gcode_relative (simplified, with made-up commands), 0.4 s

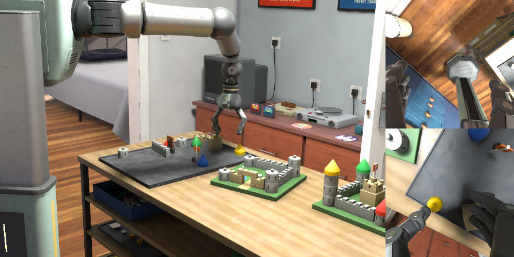R 487 -579 110, -1 2 -100, 9 100 2, 63, tips 0 -41 145, 23 39 147, 0 40 147, -23 39 147. L 500 252 424, 0 0 -100, 0 -100 0, 126, tips 0 76 145, 23 -74 147, 0 -74 147, -23 -74 147. Base. Camera -1348 -641 613, 96 10 -26, 11 -99 1

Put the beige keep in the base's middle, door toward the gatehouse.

T1 G91 G1 X58.2 Y42.4 Z-6.0 A-0.7 B-0.2 C4.6 S63.2
T2 G91 G1 X0.3 Y0.3 Z-0.1
